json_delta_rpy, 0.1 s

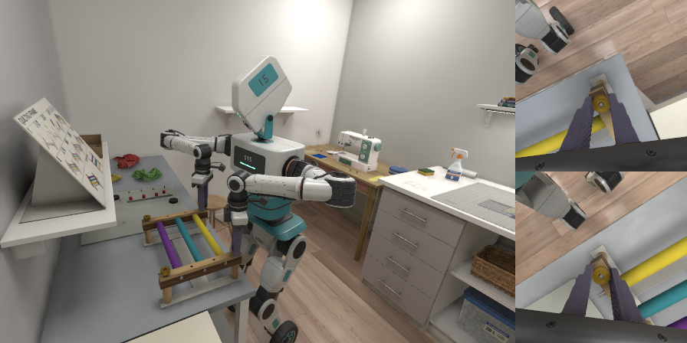R 307 -108 132, 0 0 -100, 81 59 -1, 27. L 381 224 132, 0 0 -100, 51 86 0, 25. Base. Camera 865 800 709, -65 -67 -35, -73 68 7

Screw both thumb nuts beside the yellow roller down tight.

{"right": {"rotation": {"roll": -0.2, "pitch": 0.1, "yaw": -10.3}, "grip": 0.14}, "left": {"rotation": {"roll": 0.0, "pitch": 0.0, "yaw": -10.3}, "grip": 0.12}}
